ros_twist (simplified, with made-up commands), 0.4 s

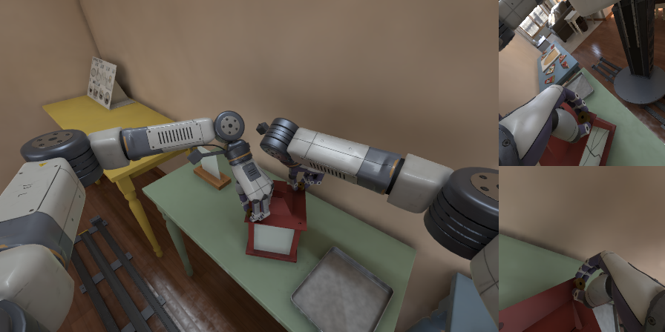R 615 58 972, 0 0 -100, 77 -63 0, 18, tips 15 30 124, 24 63 125, 6 63 125, -10 40 66, -21 39 59. L 467 158 971, 0 0 -100, 49 87 0, 17, tips 15 -31 124, 23 -63 125, 6 -64 124, -10 -40 65, -21 -39 59. Base. Camera 131 32 1410, 73 28 -62, 36 -93 0

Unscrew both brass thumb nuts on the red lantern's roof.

right_twist: {linear: {x: 0.002, y: -0.001, z: 0.000}, angular: {x: -0.01, y: 0.00, z: 1.74}}
right_gripper: {position: 0.000}
right_thumb: {thumb_x: 0.003, thumb_y: 0.043, thumb_z: -0.022}
right_index: {index_x: -0.002, index_y: -0.025, index_z: -0.008}
right_middle: {middle_x: -0.002, middle_y: -0.024, middle_z: -0.012}
right_ring: {ring_x: 0.000, ring_y: 0.000, ring_z: -0.010}
right_little: {little_x: 0.002, little_y: 0.000, little_z: -0.006}
left_twist: {linear: {x: 0.000, y: 0.001, z: 0.000}, angular: {x: 0.01, y: 0.01, z: 1.67}}
left_gripper: {position: 0.000}
left_thumb: {thumb_x: 0.005, thumb_y: -0.016, thumb_z: -0.009}
left_index: {index_x: -0.001, index_y: 0.011, index_z: -0.004}
left_middle: {middle_x: 0.000, middle_y: 0.010, middle_z: -0.006}
left_ring: {ring_x: 0.000, ring_y: 0.000, ring_z: -0.006}
left_little: {little_x: 0.002, little_y: 0.000, little_z: -0.006}
cmd_vel: {linear: {x: 0.000, y: 0.000}, angular: {z: 0.000}}
